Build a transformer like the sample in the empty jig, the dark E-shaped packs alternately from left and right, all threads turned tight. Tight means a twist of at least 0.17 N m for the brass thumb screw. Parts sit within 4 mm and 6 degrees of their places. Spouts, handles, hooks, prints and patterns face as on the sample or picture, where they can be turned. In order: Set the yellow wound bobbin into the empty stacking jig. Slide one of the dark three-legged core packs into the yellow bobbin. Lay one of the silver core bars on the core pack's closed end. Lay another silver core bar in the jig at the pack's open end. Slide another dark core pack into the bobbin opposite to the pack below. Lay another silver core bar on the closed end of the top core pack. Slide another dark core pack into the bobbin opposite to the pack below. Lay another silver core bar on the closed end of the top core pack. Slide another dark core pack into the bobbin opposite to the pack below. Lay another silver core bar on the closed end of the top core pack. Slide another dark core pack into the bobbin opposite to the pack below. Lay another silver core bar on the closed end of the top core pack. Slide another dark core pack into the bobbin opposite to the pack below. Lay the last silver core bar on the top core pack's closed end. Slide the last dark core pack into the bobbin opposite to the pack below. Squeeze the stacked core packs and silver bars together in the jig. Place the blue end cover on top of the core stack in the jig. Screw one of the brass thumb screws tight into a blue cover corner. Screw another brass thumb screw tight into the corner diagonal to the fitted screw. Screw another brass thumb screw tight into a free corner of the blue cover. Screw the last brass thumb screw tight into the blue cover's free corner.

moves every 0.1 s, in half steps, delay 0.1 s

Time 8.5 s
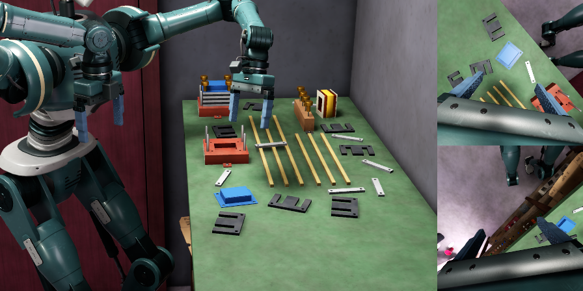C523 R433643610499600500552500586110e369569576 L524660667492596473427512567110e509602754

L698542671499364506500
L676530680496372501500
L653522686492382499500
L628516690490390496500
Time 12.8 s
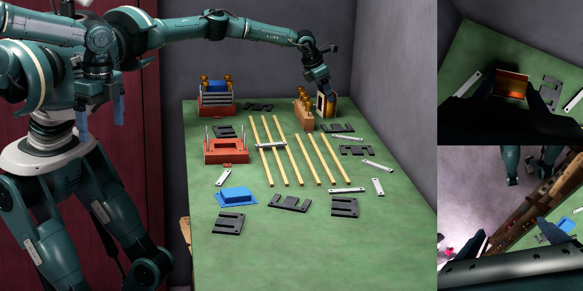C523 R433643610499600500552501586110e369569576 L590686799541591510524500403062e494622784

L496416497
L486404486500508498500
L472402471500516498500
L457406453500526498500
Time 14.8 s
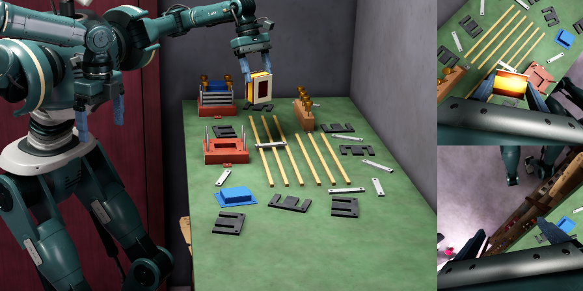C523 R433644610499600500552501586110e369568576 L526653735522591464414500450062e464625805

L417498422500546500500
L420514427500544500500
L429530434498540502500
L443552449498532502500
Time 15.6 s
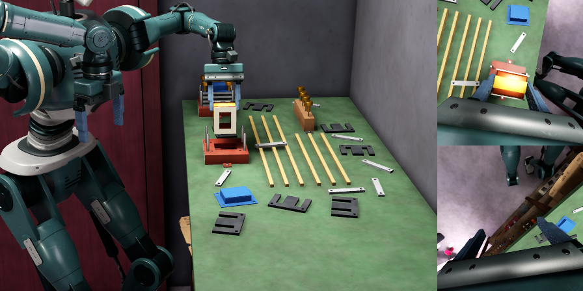C523 R433643610499600500552501586110e369568576 L503669712503591458400500493062e469622803

L500542502
L498520502
hold
hold
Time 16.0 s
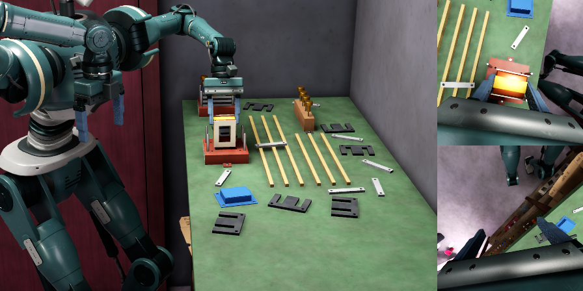C523 R433643610499600500552500586110e369568576 L503678713503591458400500493062e469623803

L500496500
hold
L504498501498500500500
L506500501496500499500
hold
L500500500
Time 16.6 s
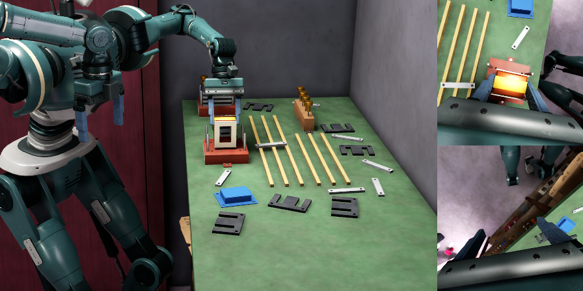C523 R433643610499600500552500586110e369568576 L504678713503590457400500493062e469623803

L500502500
L500506500
L500506502
L500506502
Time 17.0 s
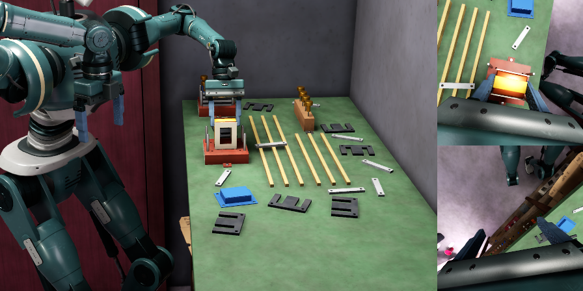C523 R433643610499600500552500586110e369568576 L504679713503590457400500493062e469623803

L500506500
L500508500
L498508500
L498506502
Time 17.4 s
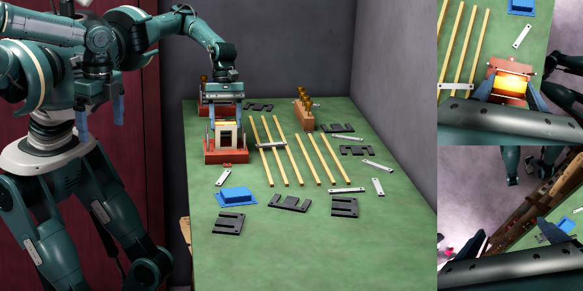C523 R433643610499600500552501586110e369568576 L504682713503590457400500493062e469623803

L500506500
L500506500
hold
L500496502
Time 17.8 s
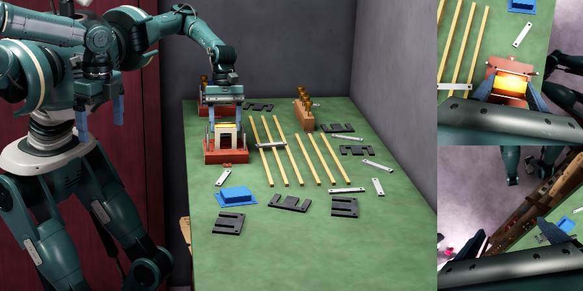C523 R433643610499600500552500586110e369568576 L504683713503590457400500493062e469622803

hold
hold
hold
hold
hold
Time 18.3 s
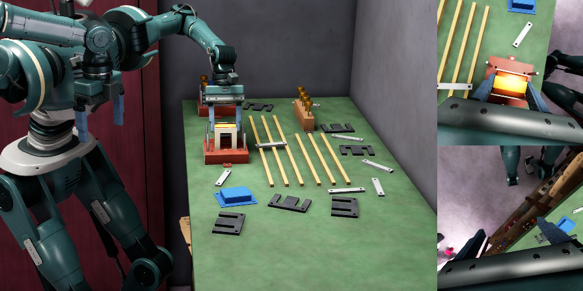C523 R433643610499600500552500586110e369568576 L504683713503590457400500493062e469622803

L498500500500500500512
hold
hold
hold
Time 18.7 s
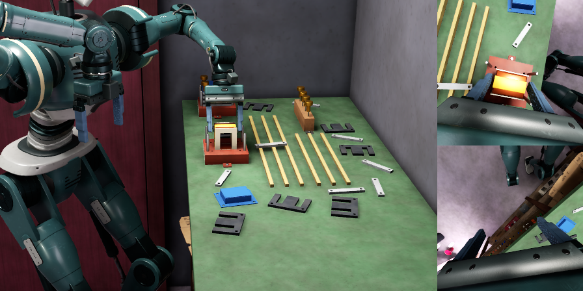C523 R433643610499600500552500586110e369568576 L504683713503590457400500493074e469622803

L500494500
L500478500
L503460509502502500532
L508442526504502501500
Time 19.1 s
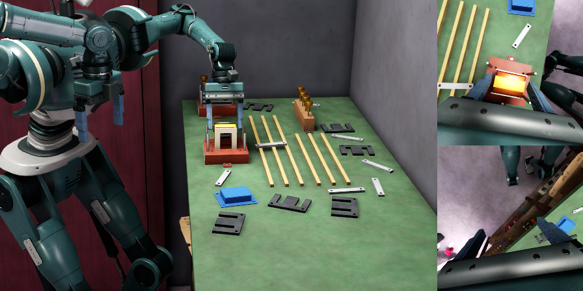C523 R433643610499600500552500586110e369568576 L504680713503590457400500493074e469622803

L515436549506504499500
L521446574508506499500
L524466591510508500500e458518512
L529486602512508502500
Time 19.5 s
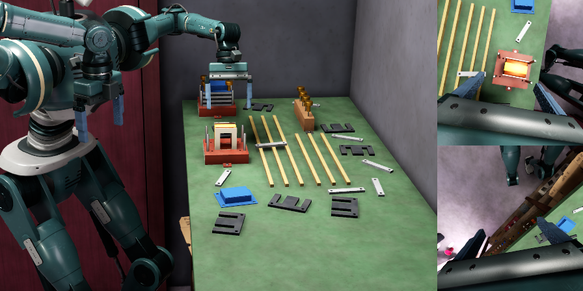C523 R433643610499600500552500586110e369568576 L507668725502592461400501497106e462624806

L532498608514508500500
L531502610514508500500
L531502612514510500500e477508504
L531502612514510500500
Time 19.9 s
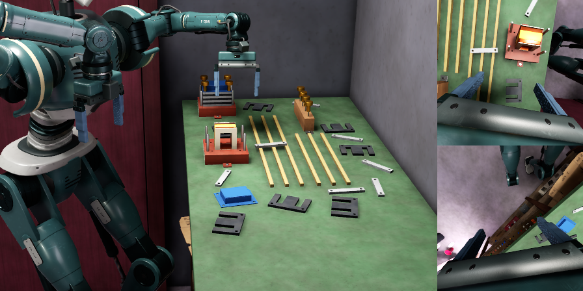C523 R433643610499600500552500586110e369568576 L514667750499596470400500504106e453626808

L533504611514508498500
L533504611514508498500
L533502611514508498500e500498500
L533500612514510498500e506500499
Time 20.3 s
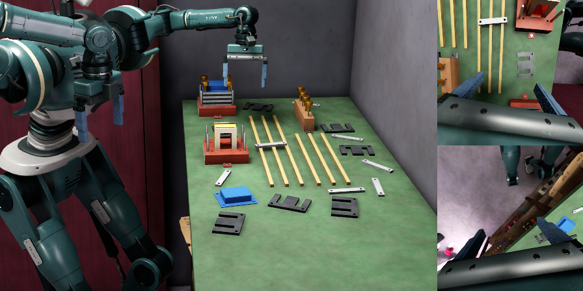C523 R433643610499600500552500586110e369568576 L520668771498598478400500509106e451626808

L533500612514510498500e512496498
L533502611516508499500e512492498
L533508611517508497500e519490497
L535520611515510496500e523492496
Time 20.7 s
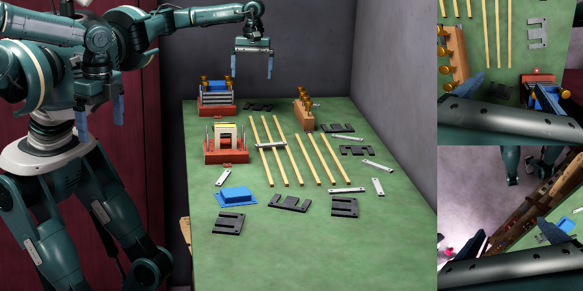C523 R433643610499600500552500586110e369568576 L526668794498599488401500516106e453625808

L533536609515508496500
L530554602515508496500
L526566589512508498500
L522574568511506498500
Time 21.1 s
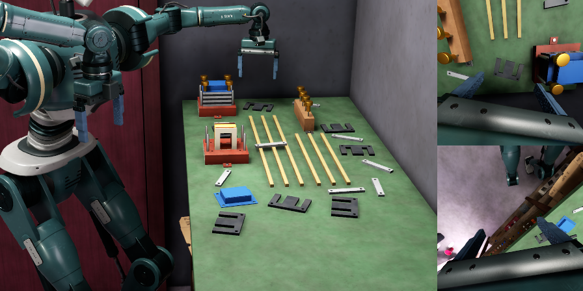C523 R433643610499600500552500586110e369568576 L532676816499600497402500522106e458623807

L517576543
L509572522e519508493
L503560505
L502546500
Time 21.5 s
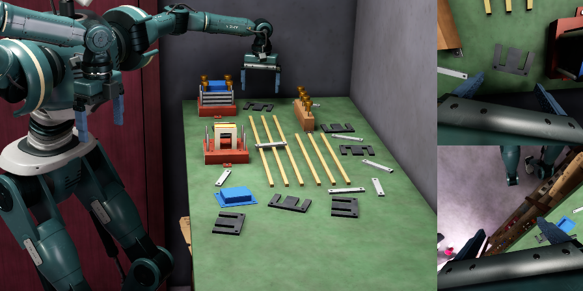C523 R433643610499600500552500586110e369568576 L535691824500600500403500524106e463623805

L500530500
L500514500
hold
hold
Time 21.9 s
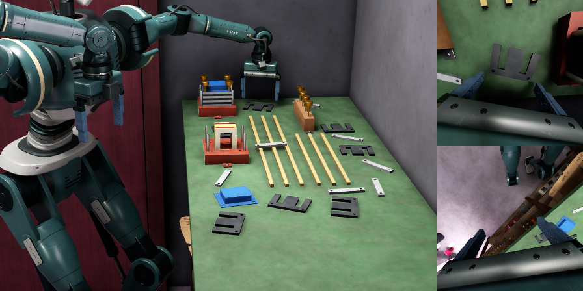C523 R433643610499600500552500586110e369568576 L535697824500600500403500524106e464624805

L500512498
L500524498
L500526498
L500520500
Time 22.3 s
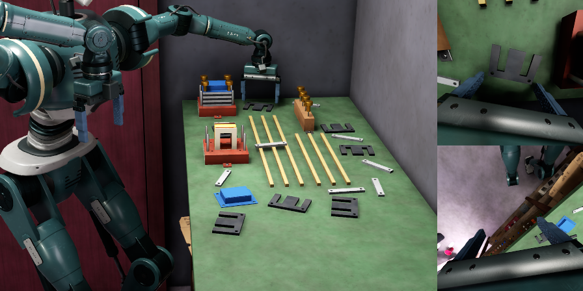C523 R433643610499600500552500586110e369568576 L535701824500600500403500524106e466624804

L500512500
L500504500500500500476
hold
hold
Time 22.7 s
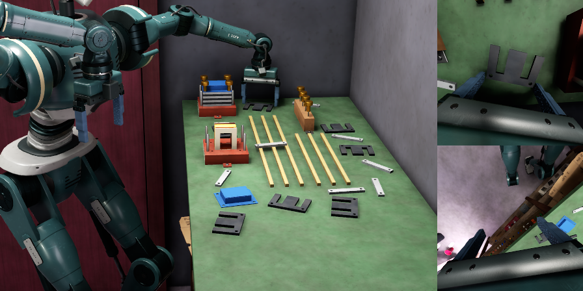C523 R433643610499600500552500586110e369568576 L535702824500600500403500524098e466624804

hold
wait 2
L500498500
L500484500
L500466498
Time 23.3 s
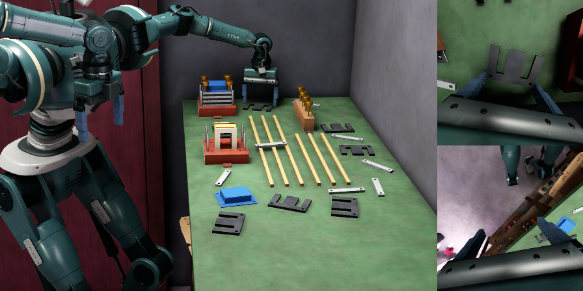C523 R433643610499600500552501586110e369568576 L535702824500600500403500524096e466624804

L500444498
L499428496
L493416483e470502509
L484412463500496500500e468508511
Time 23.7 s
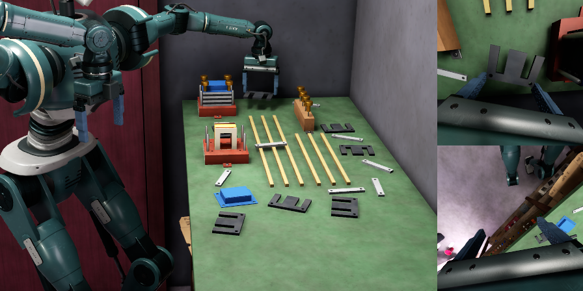C523 R433643610499600500552501586110e369568576 L534687822500600500403500524096e461623806

L475414439500492500500
L468424420498490500500
L462440405498490502500
L459456398498490502500e473506506
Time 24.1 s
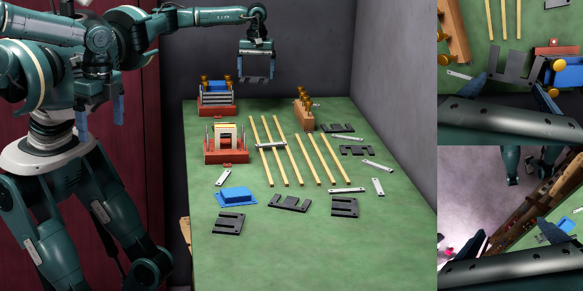C523 R433643610499600500552501586110e369568576 L529672810501600501402501518096e455624808

L458478394500490502500e475512504
L456492392498488500500
L456500392498488502500
L456502392498488502500
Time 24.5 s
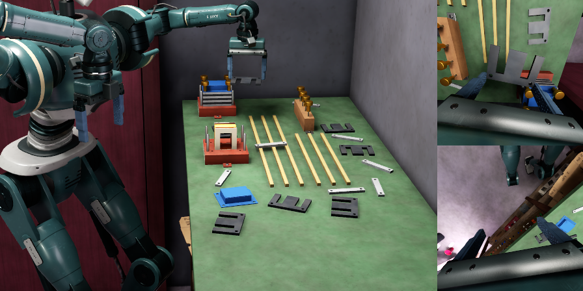C523 R433643610499600500552501586110e369568576 L520668788501600501401501510096e449625809

L458502392498488502500e511504498
L458504392498488502500e519502497
L456518392498490502500e527498494
L456536392498490502500e531492495
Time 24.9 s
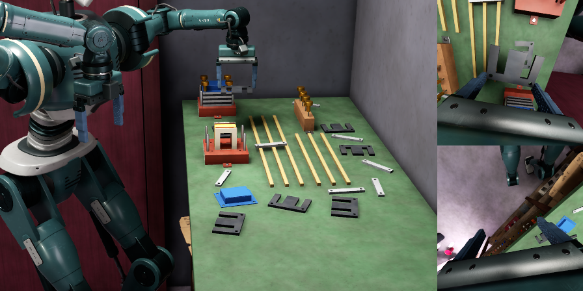C523 R433643610499600500552501586110e369568576 L512668766501600501400501502096e451625809

L459556398498490500500e538492492
L464572409498490502500e546490489
L471580427498492502500
L478578446498494502500
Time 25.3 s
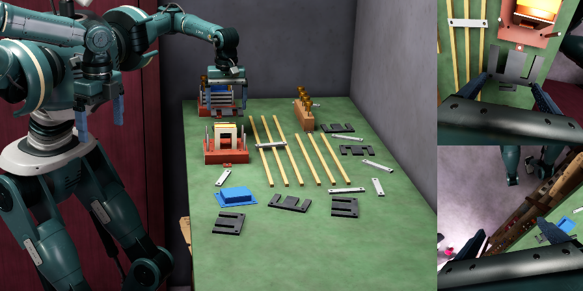C523 R433643610499600500552501586110e369568576 L504681746501600502400501495096e459623807

L488564462
L494546473
L499524478
L501508480
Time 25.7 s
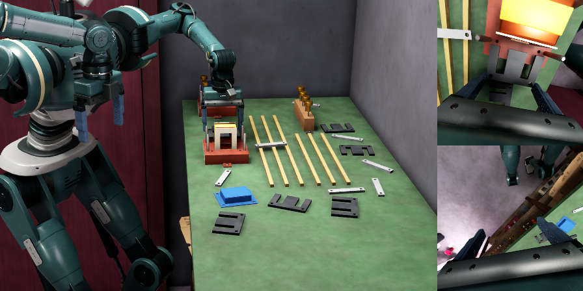C523 R433643610499600500552501586110e369568576 L502693739500600501400500493096e468621804

L502500486498500500500
hold
L500498500
hold
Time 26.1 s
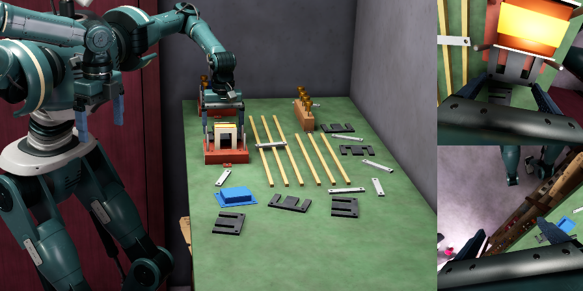C523 R433643610499600500552500586110e369569576 L502693736500600501400500493096e471621802

hold
L500502498
L501504494
L499502492
L500500490
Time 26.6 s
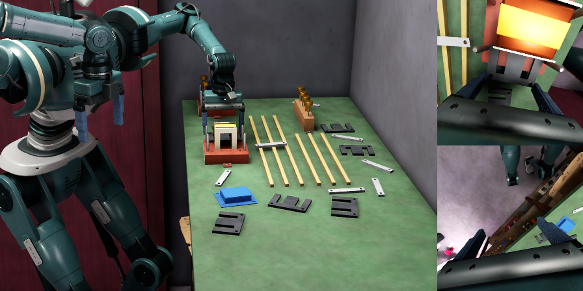C523 R433643610499600500552500586110e369569576 L502694736500600501400501493096e472621802

L500500488
L502500488
L502498488
L500498488
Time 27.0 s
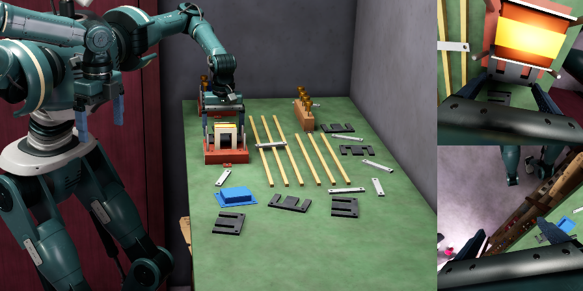C523 R433643610499600500552500586110e369569576 L502694733500600501400500493096e474621801

L500498488
L500498490
L502498490
L502500488
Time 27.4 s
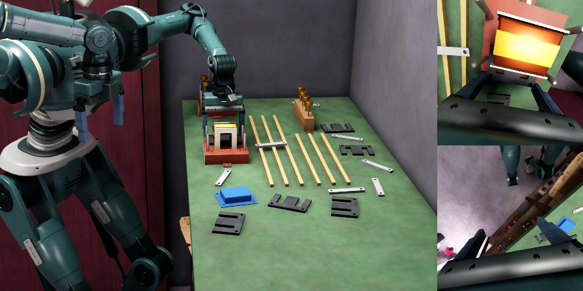C523 R433643610499600500552500586110e369569576 L503694731501600501400501493096e477621799

L500500488
L500498488
L500498488
L500498488
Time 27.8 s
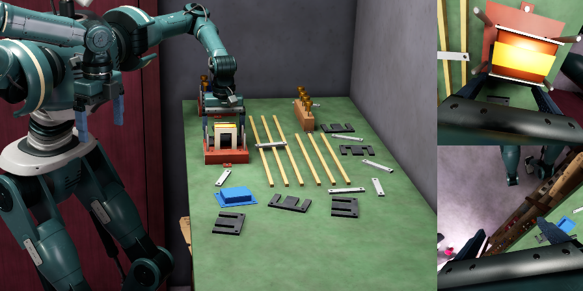C523 R433643610499600500552500586110e369569576 L503694728501600501400501493096e479621797

L500500490
L500500490
L501500492
L501500494
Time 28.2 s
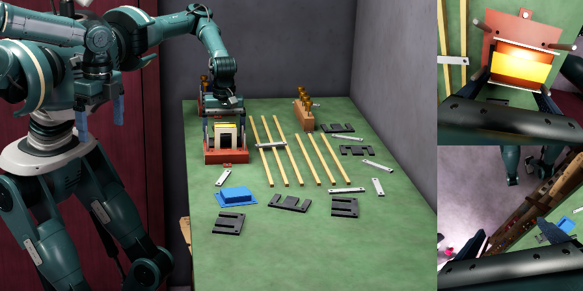C523 R433643610499600500552501586110e369569576 L503694726501600501400501493096e482621796

L501500496
hold
hold
hold
L500500500500500500511
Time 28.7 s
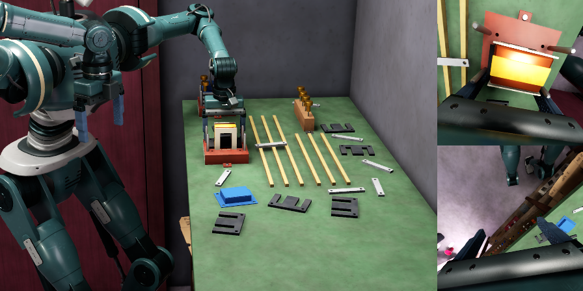C523 R433643610499600500552500586110e369569576 L503694726500600501400501493096e483621795

hold
hold
hold
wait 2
L500492502
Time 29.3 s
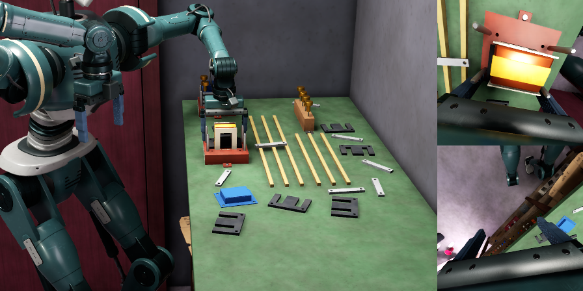C523 R433643610499600500552500586110e369569576 L503694726500600501400501493107e483621795

L499476506
L498456512
L499436516
L498424510500508500500
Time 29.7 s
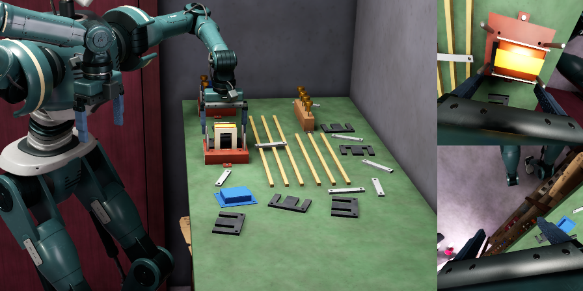C523 R433643610499600500552500586110e369569576 L503688727500600500400501493107e480620797

L499422494500526500500
L500430472502546500500
L502446446502566500500
L502466423502580500500e574474441
